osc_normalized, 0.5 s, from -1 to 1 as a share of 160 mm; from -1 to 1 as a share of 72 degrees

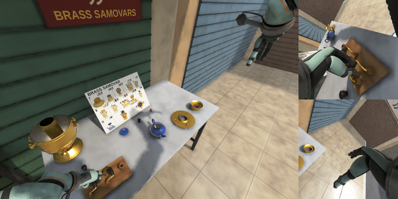R 520 -440 534, 1 0 -100, 50 -87 1, 81, tips 13 -10 103, 18 89 104, 3 90 105. L 340 212 62, 10 11 -99, -52 85 5, 14, tips 13 -26 104, 21 -52 105, 5 -52 105. Base. Camera 131 -9 693, 77 -9 -63, -10 -99 1

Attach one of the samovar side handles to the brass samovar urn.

[0.000, 0.000, 0.000, 0.000, 0.000, 0.000, -1.00, 0.000, 0.000, 0.000, 0.000, 0.000, 0.000, 0.000, 0.000, 0.000, 0.053, 0.019, 0.414, -0.003, -0.004, 0.004, 0.99, 0.000, 0.000, 0.000, 0.000, 0.000, 0.000, 0.000, 0.000, 0.000, 0.000, 0.000, 0.000]
